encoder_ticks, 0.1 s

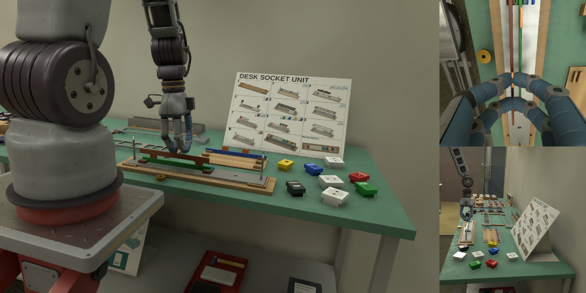R joints 5 16 143 -17 21 11, 612 -55 81, 0 -11 -99, 100 0 0, 0, tips 18 -6 145, 18 6 146, -18 4 145, -18 -5 145. Torso joints 391. Base. Camera -65 -368 322, 91 27 -30, 30 -95 4
2105,2227,3679,1858,2292,2169,0,18,-6,145,18,6,146,-18,4,145,-18,-5,145,391,0,0,2048

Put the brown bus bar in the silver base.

2106,2250,3684,1837,2264,2190,0,18,23,126,18,-36,112,-18,-36,113,-18,34,113,392,0,0,2048
